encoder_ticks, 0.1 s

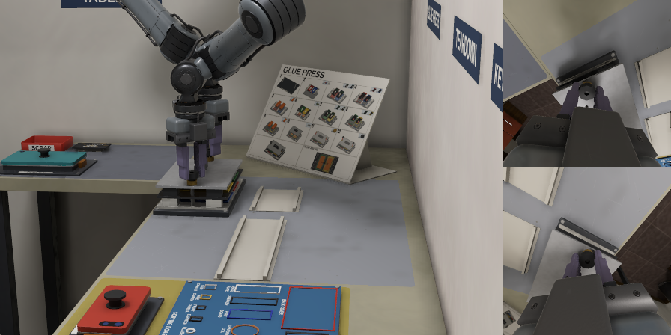R joints 39 9 -127 103 -55 -59 -127, 41 -50 93, 0 0 -100, -78 -63 0, 29. L joints -54 13 -27 114 26 -58 57, 42 168 94, -1 0 -100, 80 -61 0, 31. Torso joints 764. Base. Camera 379 -1779 556, -12 96 -25, 99 12 -1
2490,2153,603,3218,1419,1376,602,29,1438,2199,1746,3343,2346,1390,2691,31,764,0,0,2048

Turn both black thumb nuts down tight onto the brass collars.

2439,2205,670,3219,1430,1343,708,0,1473,2274,1689,3343,2333,1375,2592,21,765,0,0,2048
